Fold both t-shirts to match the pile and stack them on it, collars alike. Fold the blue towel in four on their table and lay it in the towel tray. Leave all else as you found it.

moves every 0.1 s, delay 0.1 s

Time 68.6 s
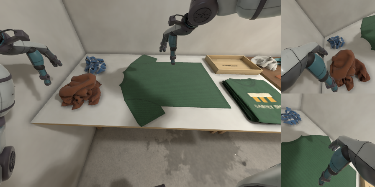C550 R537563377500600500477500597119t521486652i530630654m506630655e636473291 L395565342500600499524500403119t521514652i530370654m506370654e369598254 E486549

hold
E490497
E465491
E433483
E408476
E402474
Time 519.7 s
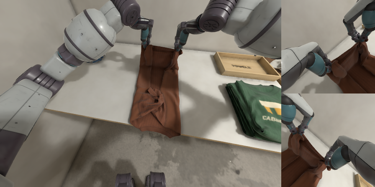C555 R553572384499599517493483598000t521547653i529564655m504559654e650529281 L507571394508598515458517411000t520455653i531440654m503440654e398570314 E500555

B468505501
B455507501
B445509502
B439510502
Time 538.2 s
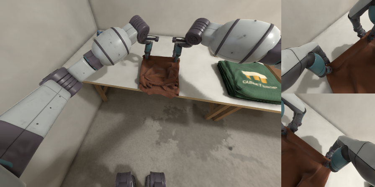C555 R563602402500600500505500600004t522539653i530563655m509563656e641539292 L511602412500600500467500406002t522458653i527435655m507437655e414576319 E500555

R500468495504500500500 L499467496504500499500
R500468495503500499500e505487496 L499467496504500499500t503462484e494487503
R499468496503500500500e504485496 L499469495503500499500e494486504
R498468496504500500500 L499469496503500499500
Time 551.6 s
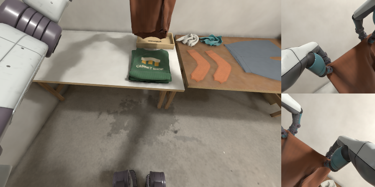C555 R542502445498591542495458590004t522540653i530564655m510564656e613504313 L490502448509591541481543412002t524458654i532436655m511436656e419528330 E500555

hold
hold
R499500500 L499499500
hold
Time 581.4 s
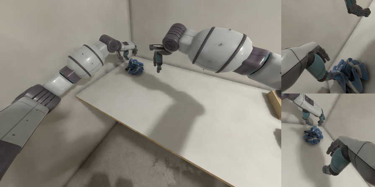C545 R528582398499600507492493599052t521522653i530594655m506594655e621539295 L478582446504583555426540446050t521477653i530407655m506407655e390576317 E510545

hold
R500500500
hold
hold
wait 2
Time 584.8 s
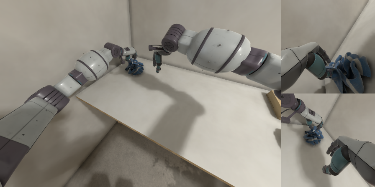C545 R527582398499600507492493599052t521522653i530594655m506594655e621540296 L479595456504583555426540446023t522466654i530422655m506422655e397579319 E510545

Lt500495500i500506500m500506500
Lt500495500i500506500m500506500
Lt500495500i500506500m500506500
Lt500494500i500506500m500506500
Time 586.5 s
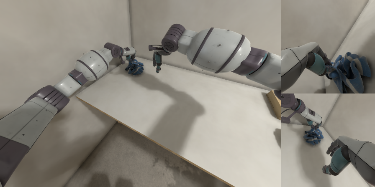C545 R527582398499600507492493599052t521522653i530594655m506594655e621540296 L479595456504583555426540446000t519454653i531438655m506439654e397579319 E510545

L500491500
L500483500
L501476499
L502469499
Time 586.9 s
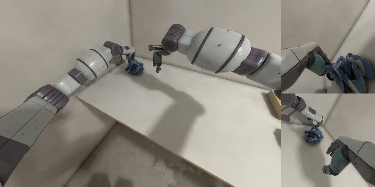C545 R527582398499600507492493599052t521522653i530594655m506594655e621540296 L479590455504583555426540446000t520454653i531438655m508439654e396576320 E510545

L502467500e499483506
L502467500
L501466500
L502466500498498499500
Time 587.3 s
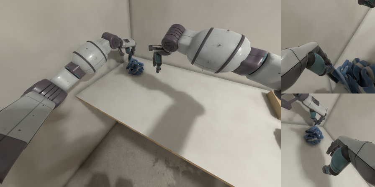C545 R527582398499600507492493599052t521522653i530594655m506594655e621540296 L479577455504583555426540446000t520454653i531438655m508439654e396570323 E510545

L502465501497497497500
L502465501496497496500
L502466502495496497500
L502465503495496497500
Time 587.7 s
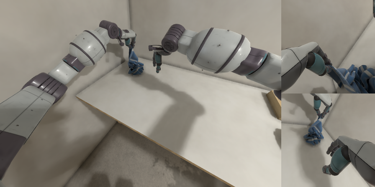C545 R527582398499600507492493599052t521522653i530594655m506594655e621540296 L480563456506585552430540441000t520454653i531438655m508439654e399563326 E510545

L503466503495496496500
L502468503495496496500
L502472503496496497500e508480508
L502480502497497498500
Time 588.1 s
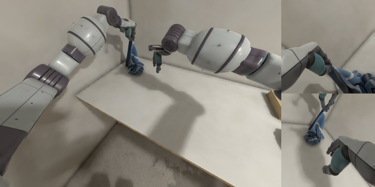C545 R527582398499600507492493599052t521522653i530594655m506594655e621540296 L481549457508589546436539434000t520454653i531438655m508439654e404555330 E510545

L501487501
L501494501
hold
L500500500
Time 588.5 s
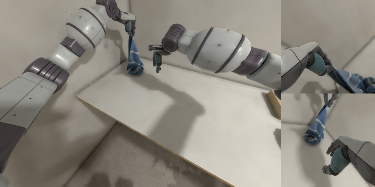C545 R527582398499600507492493599052t521522653i530594655m506594655e621540296 L482544457508589544437539433000t520454653i531438655m508439654e405553331 E510545

hold
hold
hold
hold
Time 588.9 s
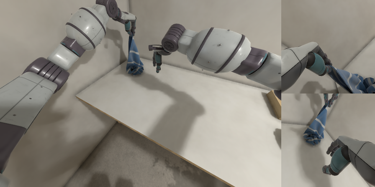C545 R527582398499600507492493599052t521522653i530594655m506594655e621540296 L482544457508589544437539433000t520454653i531438655m508439654e405553331 E510545

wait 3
R498501500
R496503501
R492506502499502500500
R488508503499503500500
R483510505500504500500
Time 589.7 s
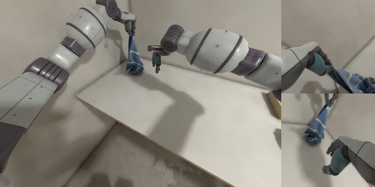C545 R526583398499600507493493599052t521522653i530594655m506594655e619540297 L482544457508589544437539433000t520454653i531438655m508439654e405553331 E510545

R481512507500505500500e482502512
R478513508500506500500
R476513510500506500500
R476515510500506499500
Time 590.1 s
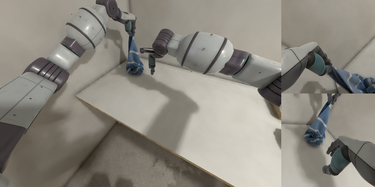C545 R517588401499600506501494600052t521522653i530594655m506594655e609542303 L482544457508589544437539433000t520454653i531438655m508439654e405553331 E510545

R477515511500506499500
R477513512500506500500
R477512513500506500500e472503513 L500500500
R476512513500506500500e470502513
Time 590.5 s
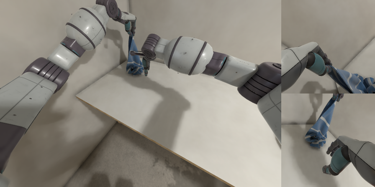C545 R508594406500600505509495599052t521522653i530594655m506594655e598545309 L482544457508589544437539433000t520454653i531438655m508439654e405553331 E510545

R476511513500506500500e470502512
R477510514500506500500
R478509516500506500500
R478508517500505500500
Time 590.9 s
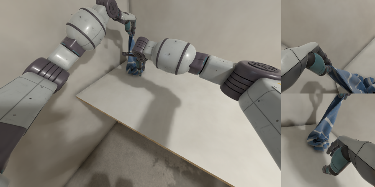C545 R499598411500600504517496598052t521522653i530594655m506594655e588546313 L482545457508589544437539433000t520454653i531438655m508439654e405553331 E510545

R478507518501505500500
R479508519501506500500
R480510519501506500500
R485515518500506500500e467503506
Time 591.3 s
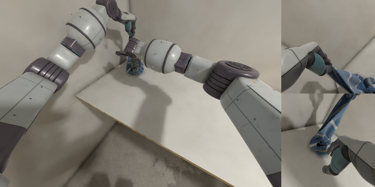C545 R489602420501600504526496597052t521522653i530594655m506594655e570548317 L482544457508589544437539433000t520454653i531438655m508439654e405553331 E510545

R490520516500506500500e471504504
R495522513501505500500
R498523510
R501521507501501499500
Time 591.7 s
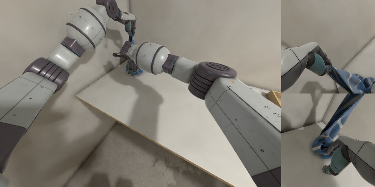C545 R486609425501600503532497595052t521522653i530594655m506594655e561550318 L482545457508589544437539433000t520454653i531438655m508439654e405553331 E510545

R501517505501501500500
R500511503501501500500
R501508502
R501506501m500502500
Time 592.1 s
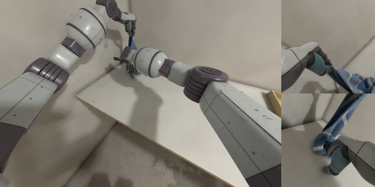C545 R485615428501600505534495594052t521522653i530593655m506593654e558554318 L482545457508589544437539433000t520454653i531438655m508439654e405553331 E510545

Ri500501500
Rm499502500
Ri500502500m499502501
Rm499503501
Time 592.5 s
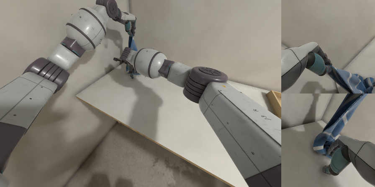C545 R485616428502600505534494594052t521522653i529593654m506593654e558554318 L482544457508589544437539433000t520454653i531438655m508439654e405553331 E510545

Ri501502500
R500505498i501502500
R499504495i501502500m500503501
R498504492m500503501
R496504490
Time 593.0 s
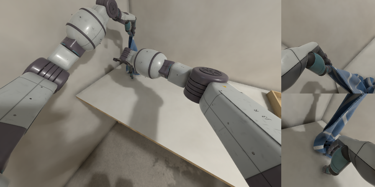C545 R485616426502600505534494594055t521522653i530596654m506596655e559554318 L482545457508589544437539433000t520454653i531438655m508439654e405553331 E510545

R495504488
R494504488i500498500m500498500e504499500
R495503489i500497500
R496503491m500497500
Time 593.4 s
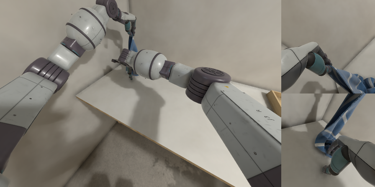C545 R483615422502600506534494594055t521522653i530597654m506597655e561554318 L482544457508589544437539433000t520454653i531438655m508439654e405553331 E510545

Ri500497500m500497500
Ri500497500m500497500
Ri500497500m500497500
Ri500497500m500497500
Rm500497500
R500500499
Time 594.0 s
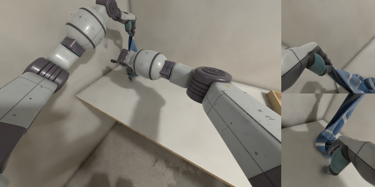C545 R483615421502600505534494594053t521522653i530595655m506595655e561554318 L482544457508589544437539433000t520454653i531438655m508439654e405553331 E510545

R499496499
R499492499
R499489500
R500488500m500501500
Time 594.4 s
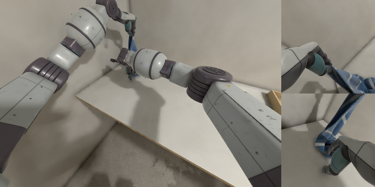C545 R482613420501600505534495594051t521522653i530593655m506592655e561553318 L482544457508589544437539433000t520454653i531438655m508439654e405553330 E510545

R500489500i500501500m500502500
hold
R500498500
Ri500501500
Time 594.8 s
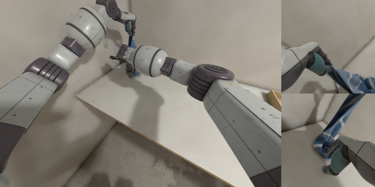C545 R482610421501600504534495594052t521522653i530593655m506594655e561551318 L482544457508589544437539433000t520454653i531438655m508439654e405553331 E510545

hold
hold
R502500502
R504501504
R506502506
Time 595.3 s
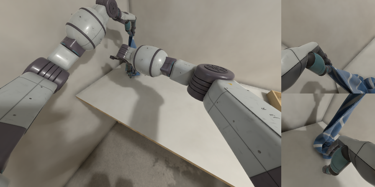C545 R483610421501600504534496594053t521522653i530594655m506594655e561551318 L482544457508589544437539433000t520454653i531438655m508439654e405553331 E510545

R506503507
R505506506
R503509504
R501512502e499504499
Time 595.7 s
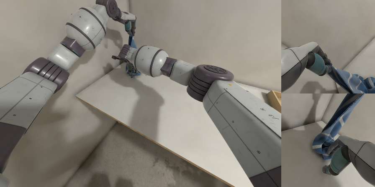C545 R485612424501600504534496594053t521522653i530594655m506594655e561553318 L482544457508589544437539433000t520454653i531438655m508439654e405553331 E510545

R500511501e498502500
R500509500
R500508500
R501506500
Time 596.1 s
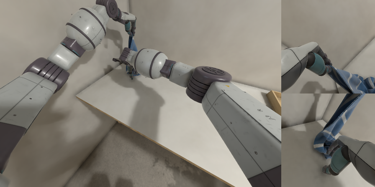C545 R485615424502600504534495594052t521522653i530594655m506593654e561554318 L482544457508589544437539433000t520454653i531438655m508439654e405553331 E510545

hold
Rm500502501
hold
Rt500502500i500498500m500500501
R501504501t500505500i500495500m500496501
R501504502t500505500m500496500
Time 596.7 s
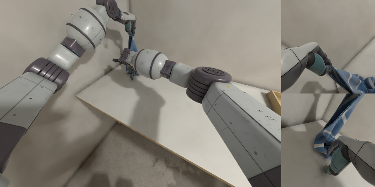C545 R485616424502600505534495594051t522522653i530593655m506593654e561554318 L482544457508589544437539433000t520454653i531438655m508439654e405553331 E510545

R501504502t500505500i500495500m500495500
R501504502t500504500i500495500m500495500
R501504502t500504500i500495500
R500504502t500504500i500495500m499496501
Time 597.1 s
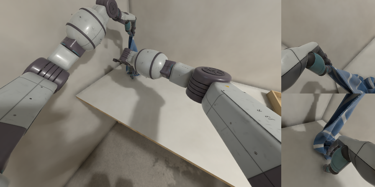C545 R485616425502600505534495594041t522528653i530588655m506588654e561554318 L482544457508589544437539433000t520454653i531438655m508439654e405553331 E510545

R500504502t500505500i500495500m499496501
R500504502t500505500i500495500m500496501
R501504502t500505500i500494500m500495500
R501504502t500505500i500494500m500495500
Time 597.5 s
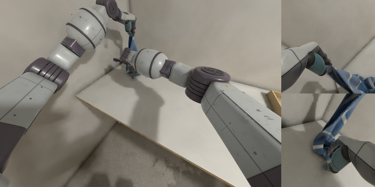C545 R486616426502600505534495594029t522534654i529583655m506583654e560554318 L482544457508589544437539433000t520454653i531438655m508439654e405553331 E510545

R500504502t499505500i500494500m500495500
R500504502t499505500i500494500m500496501
R500504502t500505500i500493500m500496501
Rt500505499i500493499m500495500
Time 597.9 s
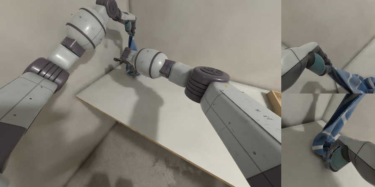C545 R486615427502600505534495594017t521539654i529577655m506577654e559554318 L482544457508589544437539433000t520454653i531438655m508439654e405553331 E510545

R500505501t500505500i500492499m500495500
R500505502t500505500i500493499m500495500
R500504502i500494499m500496500
R500504502t500505500i500494500m500496501
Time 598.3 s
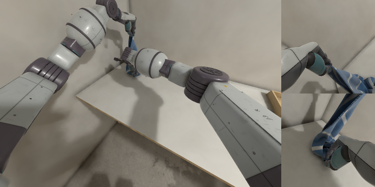C545 R486615428502600505534495594005t522545654i529569655m506571654e558554318 L482544457508589544437539433000t520454653i531438655m508439654e405553331 E510545

R501504502t500505500i501494500m500496501
R501505502t500506499i501494499m500496500
Rt500503499i500494499m500495500
R500505501i500497499m500495500
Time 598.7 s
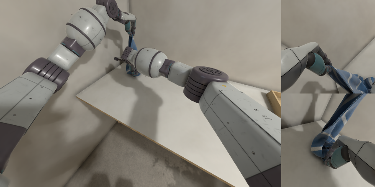C545 R487615429502600505534495594001t522545655i530566656m506567655e558554318 L482544457508589544437539433000t520454653i531438655m508439654e405553331 E510545

Rt501517495i499489496m500497498
Rt503531489i499482492m500494496
Rt504541482i498475488m500492494
hold
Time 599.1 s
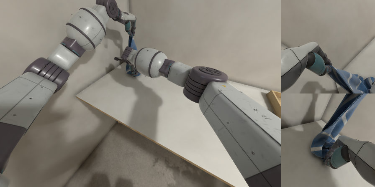C545 R487616429502600505534495594000t521548654i531565655m506561652e558554318 L482544457508589544437539433000t520454653i531438655m508439654e405553331 E510545

Rm501496498
Rt507530485
hold
hold
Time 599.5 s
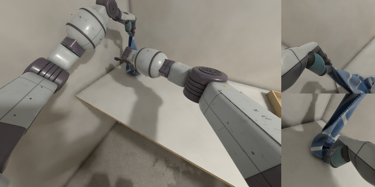C545 R487616429501600505534495594000t519555652i531564655m507561651e558554318 L482544457508589544437539433000t520454653i531438655m508439654e405553331 E510545

R500501500
R500498499
R501493498
R502488497
R503484496m500494497
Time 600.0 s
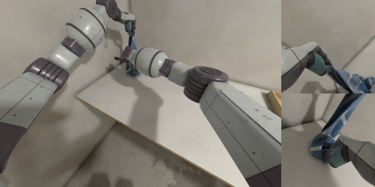C545 R487614428501600504534495594000t519555652i531564655m507562652e559553318 L482545457508589544437539433000t520454653i531438655m508439654e405553330 E510545

R503483495e508490501
R504485493500499500500e513489500
R507487492
R509488491500498500500
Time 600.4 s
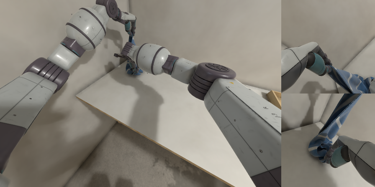C545 R489607426501600505533495594000t519555651i531564655m506561651e565549318 L482544457508589544437539433000t520454653i531438655m508439654e405553331 E510545

R509488491
R510491490
R508493490500499500500
R507495492
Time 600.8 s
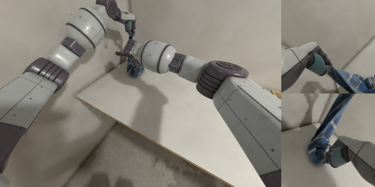C545 R492603422501600505532495595000t519555651i531564655m506561651e572548317 L482544457508589544437539433000t520454653i531438655m508439654e405553331 E510545

R505496495
hold
hold
hold
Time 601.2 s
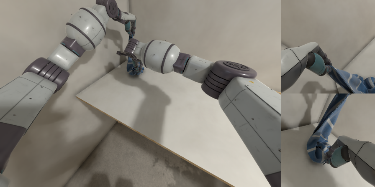C545 R494602420501600505531494595000t519555651i531564655m506561651e574548317 L482544457508589544437539433000t520454653i531438655m508439654e405553331 E510545

hold
hold
hold
hold
